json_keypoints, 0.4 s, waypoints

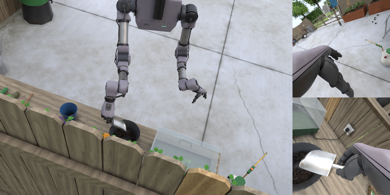R 669 -262 247, -4 -10 -99, 100 1 -4, 9, tips 14 33 124, 21 58 126, 5 56 125, -12 43 56, -28 40 51. L 329 403 104, 9 6 -99, 52 -85 0, 96, tips 15 12 123, 26 -105 124, 5 -106 125, -16 -106 122, -40 -102 103. Base. Camera 1587 -193 1596, -64 9 -77, 0 99 12
{"right": {"points": [673.8, -249.8, 366.6, 654.9, -262.0, 247.9, 683.5, -261.7, 246.7], "thumb": [14.5, 33.3, 124.1], "index": [21.4, 58.0, 125.6], "middle": [5.0, 55.8, 125.3], "ring": [-11.8, 43.4, 55.9], "little": [-27.8, 40.5, 50.9]}, "left": {"points": [317.7, 396.2, 222.9, 359.2, 353.7, 103.6, 298.5, 452.6, 103.6], "thumb": [15.0, 12.0, 123.1], "index": [25.9, -105.4, 124.4], "middle": [5.0, -106.2, 125.3], "ring": [-16.1, -106.4, 121.7], "little": [-39.7, -102.0, 103.2]}, "base": [0.0, 0.0, 0.000]}

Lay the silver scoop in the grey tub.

{"right": {"points": [673.4, -236.4, 328.3, 658.4, -246.5, 209.2, 678.3, -246.5, 208.4], "thumb": [19.4, 59.3, 114.1], "index": [19.4, 39.2, 117.6], "middle": [5.0, 46.6, 120.8], "ring": [-11.7, 43.5, 56.1], "little": [-27.6, 40.6, 50.9]}, "left": {"points": [317.8, 396.1, 222.9, 359.4, 353.6, 103.6, 298.7, 452.4, 103.6]}, "base": [-0.1, 0.2, 0.000]}
